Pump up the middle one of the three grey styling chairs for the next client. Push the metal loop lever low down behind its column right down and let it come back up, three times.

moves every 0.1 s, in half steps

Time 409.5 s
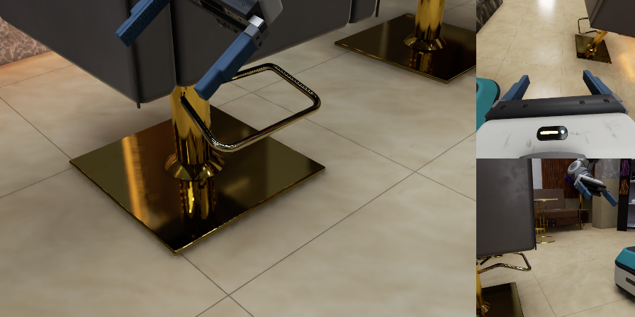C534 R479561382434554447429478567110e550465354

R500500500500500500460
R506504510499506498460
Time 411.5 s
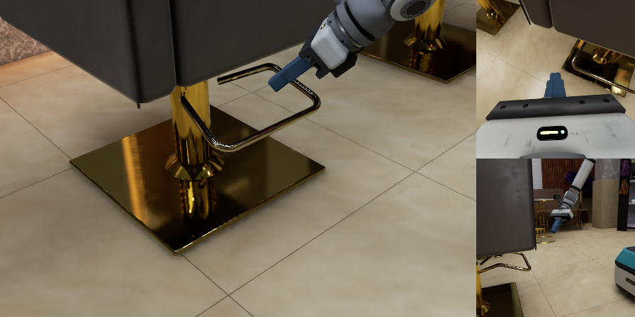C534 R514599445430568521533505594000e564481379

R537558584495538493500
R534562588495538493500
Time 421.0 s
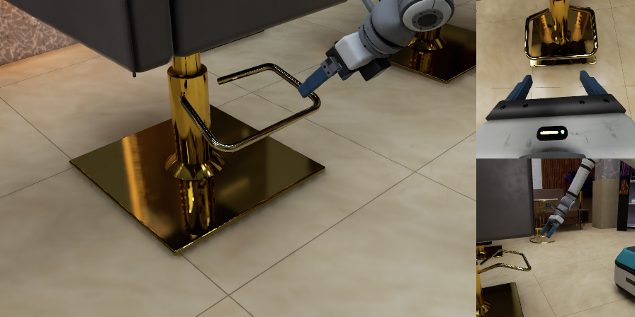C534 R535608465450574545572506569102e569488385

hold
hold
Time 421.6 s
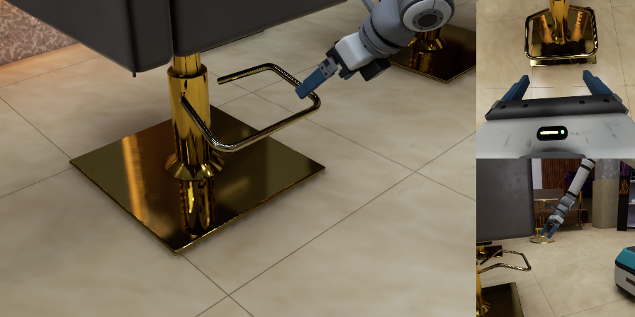C534 R535608465450574545572506569110e569488385

hold
hold
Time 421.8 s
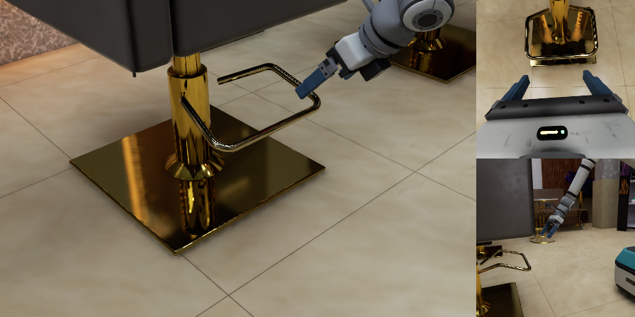C534 R535608465450574545572506569110e569488385

done
